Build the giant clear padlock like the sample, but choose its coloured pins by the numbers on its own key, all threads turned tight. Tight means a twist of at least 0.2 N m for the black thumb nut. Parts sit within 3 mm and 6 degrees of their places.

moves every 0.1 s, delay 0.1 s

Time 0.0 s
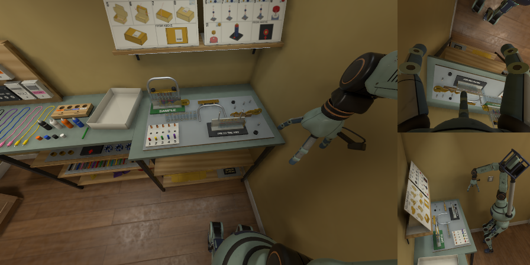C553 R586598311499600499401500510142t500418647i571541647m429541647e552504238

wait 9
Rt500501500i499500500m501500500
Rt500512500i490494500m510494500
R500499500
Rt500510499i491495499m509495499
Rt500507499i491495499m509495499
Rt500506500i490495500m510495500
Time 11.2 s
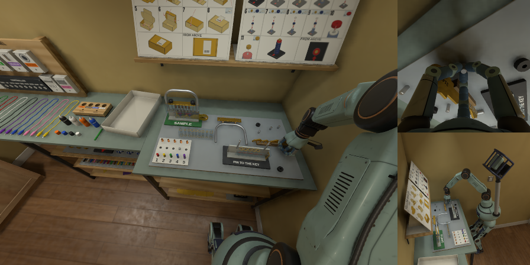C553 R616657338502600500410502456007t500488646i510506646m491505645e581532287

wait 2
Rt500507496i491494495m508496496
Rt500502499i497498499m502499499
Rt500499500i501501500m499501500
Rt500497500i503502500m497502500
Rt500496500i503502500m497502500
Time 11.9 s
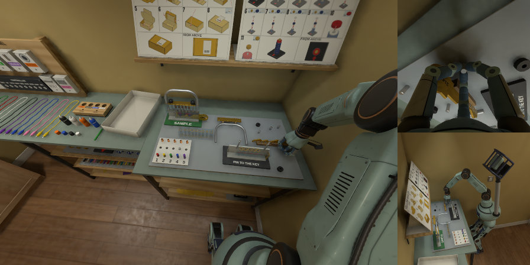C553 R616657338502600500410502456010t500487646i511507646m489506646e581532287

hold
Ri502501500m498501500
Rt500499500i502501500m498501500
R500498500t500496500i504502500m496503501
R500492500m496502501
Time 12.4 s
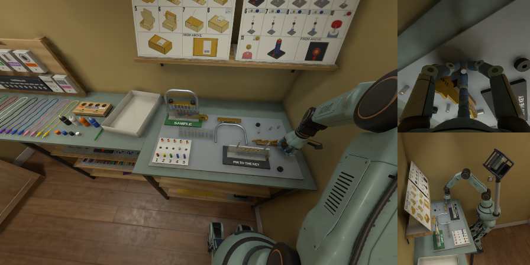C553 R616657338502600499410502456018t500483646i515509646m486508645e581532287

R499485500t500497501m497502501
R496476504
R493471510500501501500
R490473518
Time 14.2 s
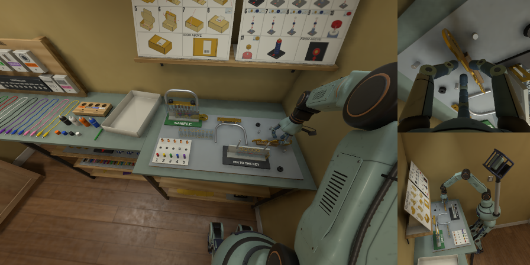C553 R607649350500600500409500459021t500482646i516509646m483509647e577532289

R499509500t500504500i496498500m505498500
Rt500504500i496498500m504498500
Rt500505500i496498500m504497500
Rt500505500i496498500m505497500
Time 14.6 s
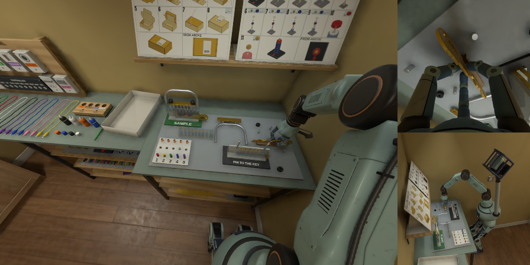C553 R607652350500600500409500459011t500487646i512507646m488507647e577533290

Rt500505500i500499500m505497500
Rt500506500i501500500m503499500
Rt500506499m500501499
Rt500505497i492495496m507497496
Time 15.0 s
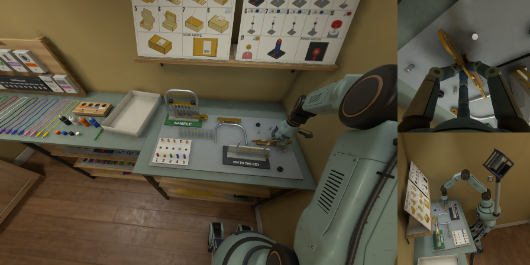C553 R607652350500600501409500459006t500491648i512507647m491505647e577533290

Rt500509494i485491492m513493492
Rt500512492i481489489m517490489
R500500499
Ri483490489
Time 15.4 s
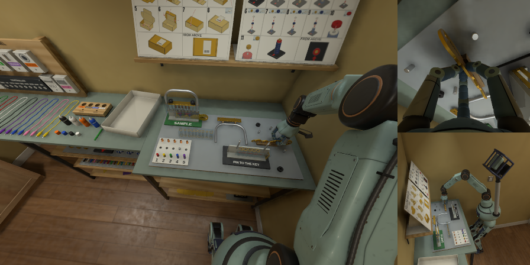C553 R607652350500600501409500459001t500492646i510506647m494502645e577533290

hold
R500498499
R500492499
R501485498499500500500
R505480493498501498500t500510494i486491491m512495492
R511479487498501495500t500508495i488492493m510496494
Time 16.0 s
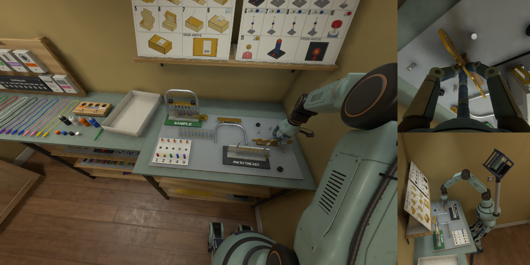C553 R608648349500600500409500459001t500492646i510506647m494502645e576531287

R517479475496501491500
R522480465494502488500t500510495i486491492m512495493
R523486459493502486500t500511494i485491490m513494492
R521493457493502487500t500512493i483490489m515494491
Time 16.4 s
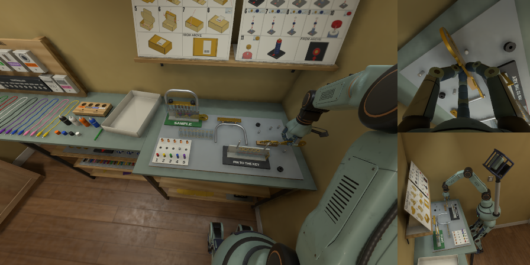C553 R616639337515599493409511461002t500492646i510506647m494502645e573523279

R514499465495502490500
R507503476497501494500
R498504488
R492503497499500499500
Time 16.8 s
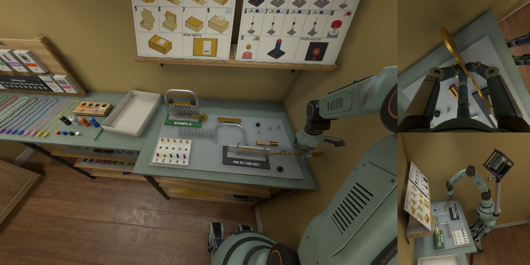C553 R621639324526596487410520462001t500492646i510506646m494502645e572521276

R493502501
hold
hold
R500500500
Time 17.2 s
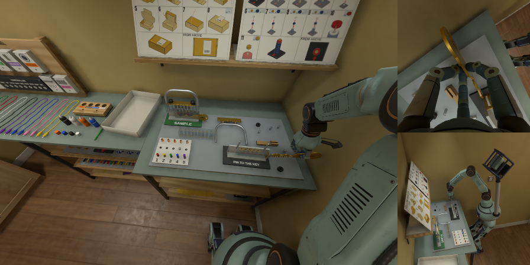C553 R619639323527595486410520462001t500492646i510506646m494502645e571520276

hold
hold
hold
R498500500500498501500
R495501501501496502500
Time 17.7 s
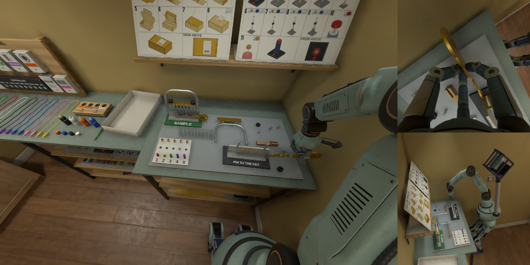C553 R619640323527595487410520461001t500492646i510506646m494502645e571520276

R494502502501495503500
R495502502500495503500
hold
hold
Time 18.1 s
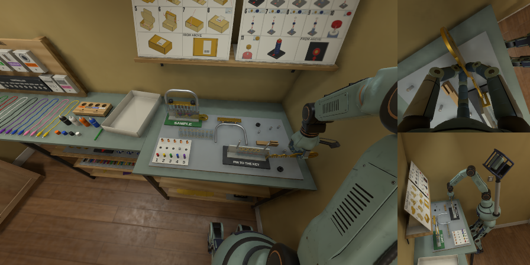C553 R617640324524596489412517455001t500492646i510507646m494502645e571520276

hold
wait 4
R499500500501499500500
R497499500
R495499500
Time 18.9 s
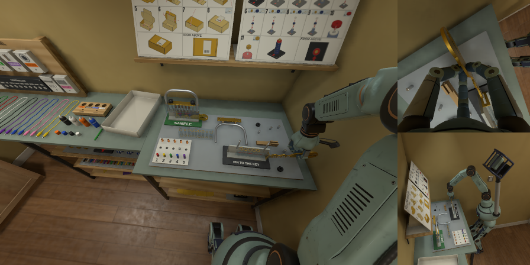C553 R617640324524596490412517455001t500492646i510506646m494502645e571520275

R494500500
R496500501
hold
R499500500
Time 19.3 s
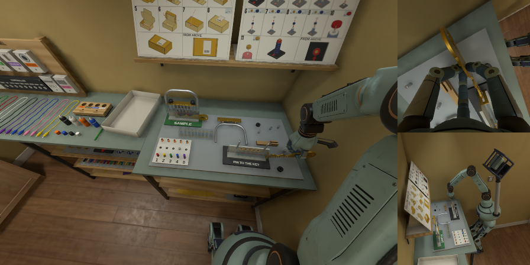C553 R615640324524596490413517455001t500492646i510506646m494502645e570520275

hold
hold
R496500500
R493501501500500501500
R494504501500500504500
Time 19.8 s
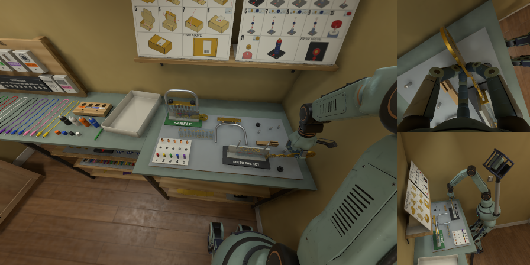C553 R613640324524597490412517455001t500492646i510507646m494502645e569519275

R498508500500500508500
R498512500501500512500
R494514501502499513500
R488510502502500510500
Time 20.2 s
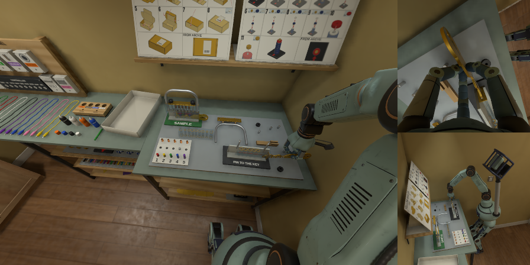C553 R611645325511599491411505455001t500492646i510507646m494502645e573522277

R483505502501500505500
R480503502501500503500
R480502503501500503500
R484504502500500505500
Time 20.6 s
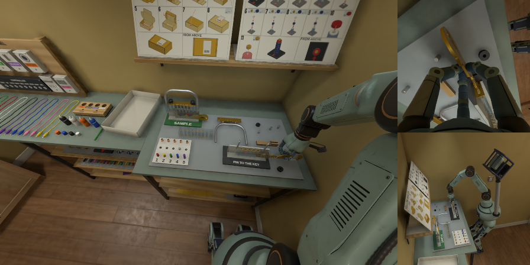C553 R605647326503600492411499455001t500492646i510506646m494502645e573522278

R489507501500500506500t500509495i488492492m511495493
R494505501t500503499i496497498m504498498
R498501501t500499500i501501500m499501500
Rt500497500i502502500m497502500
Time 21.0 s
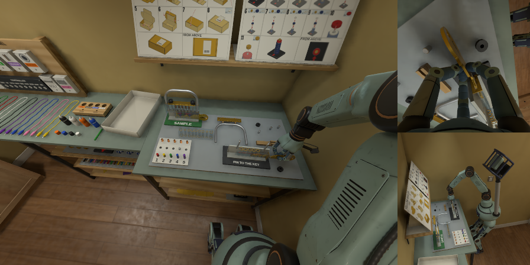C553 R599649326497600493411494455003t500491646i511507647m493502645e572523279

Rt500495500i504502500m496503500
Rt500491500i508504500m492506501
Rt500492500i506503500m492506501
Rt500494500i503501500m494505501
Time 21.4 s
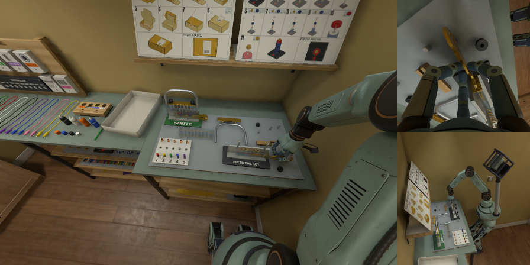C553 R599649326497600493411494455013t500486646i515509647m489505645e572523279

hold
hold
hold
R500500501
R501500501501500500500
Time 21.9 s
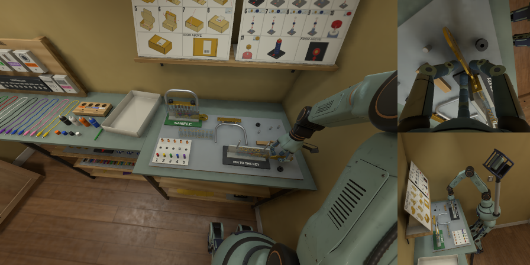C553 R599649326497600493411494455024t500480646i518510647m483510646e572523279

R503500499503502499500
R506500497504505498500
R513500497504505494500
R521501496503504491500
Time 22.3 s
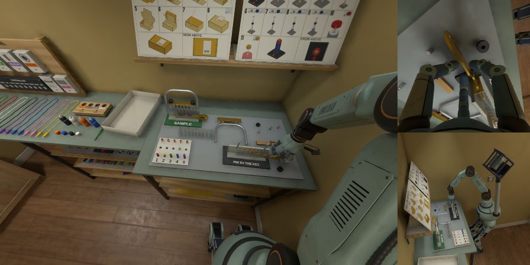C553 R602649326501600498409500459024t500480646i518510647m483510646e573522277

R527502496501502489500
R529503497500502488500
R524504497500505490500
R515504497501510493500
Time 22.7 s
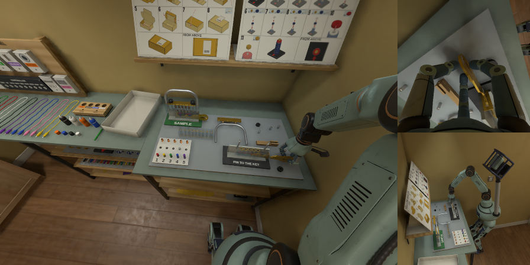C553 R613650324515599498408513463024t500480646i518510647m483510646e574522277

R508503498502514496500
R503503498503517499500
R501504498503518500500
R501504498503518499500
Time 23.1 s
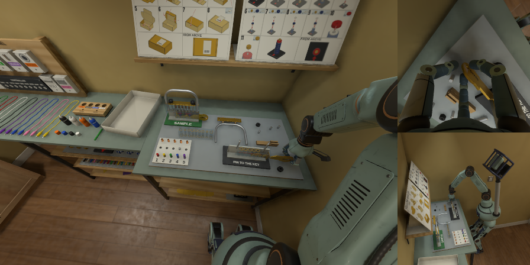C553 R616652323519598498402519488024t500480646i518510647m483510646e575523278

R501504498504518499500
R500503499504516500500
R492501500502510503500
R483498502501505505500
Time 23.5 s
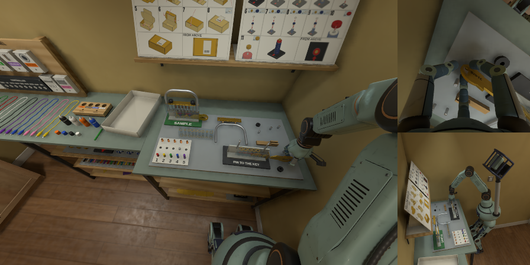C553 R616653323519598498402519510024t500480646i518510647m483510646e575523279

R477497503501501506500
R475497503501500506500
R476497503501500506500
R477498502500500506500t500510497
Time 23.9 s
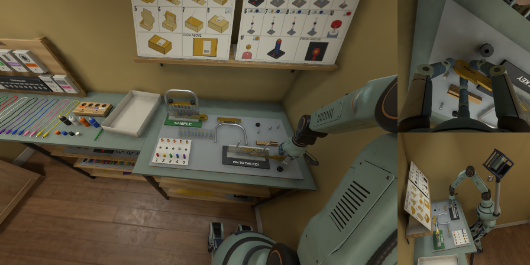C553 R606652324511599499401511513032t500469649i518510647m483510646e572522278

R479499502500500506500t500517496
R480500502500500506500t500525494
R485499502501499505500t500511497
R489499501501499504500t500500499
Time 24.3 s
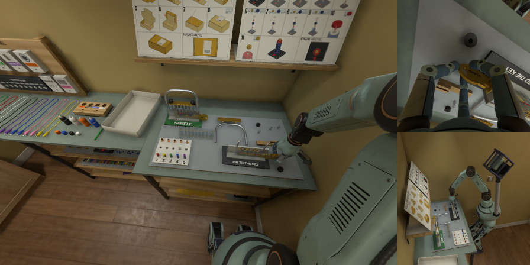C553 R598651325502600500401502513021t500485645i518510647m483510646e571521276

R494499501t500496501
Rt500496501
R500500500500500501500
hold
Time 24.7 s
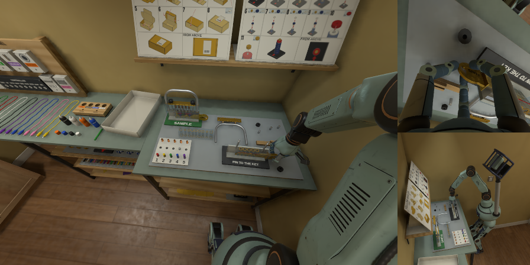C553 R596651325500600500401500512024t500480646i518510647m483510646e570520276

hold
R504492500t500501500i498499500m501499500
R508482499t500504498i494496497m505497497
R507471499t500501500i499499500m501500500
